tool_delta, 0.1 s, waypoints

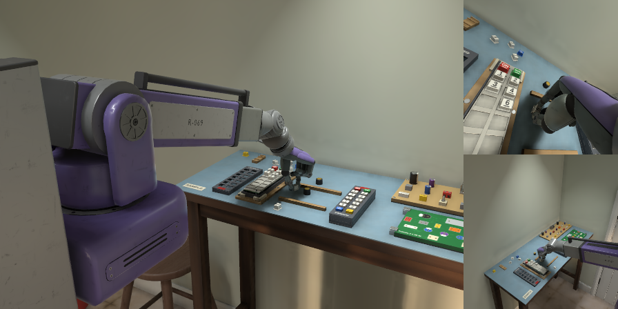R 161 537 1232, 1 100 0, 80 0 60, 0, tips 15 35 122, 16 62 122, 7 32 77, -8 29 71, -16 30 61. Base. Camera 559, -1 34 94, 100 3 0

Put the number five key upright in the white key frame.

R499501486500500499501t501511496i501490498m500499497r500499497l501500498 B500500500
